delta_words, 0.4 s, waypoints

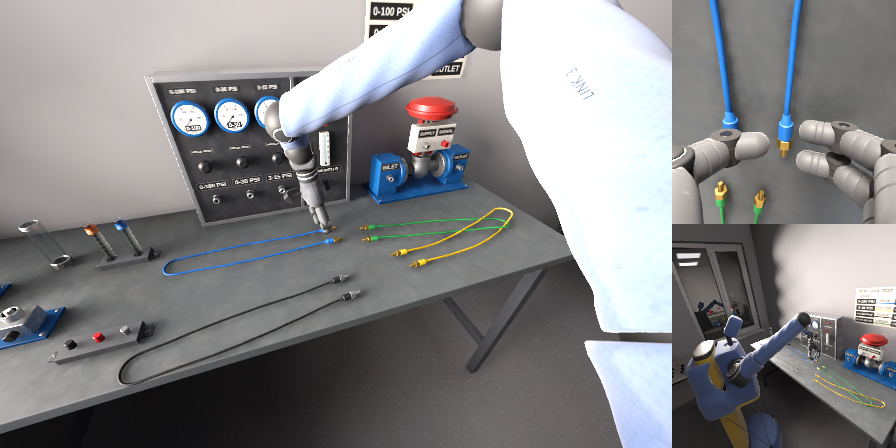R -39 491 664, 21 98 7, -30 0 95, 25, tips 0 -25 159, 15 23 160, -15 23 160. Base. Head -3 36. Camera 522, 0 59 81, 100 0 0

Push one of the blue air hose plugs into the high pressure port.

R down 8 away 1 tipaway 0t500500500i500501500m500501500 B500501500 E501500
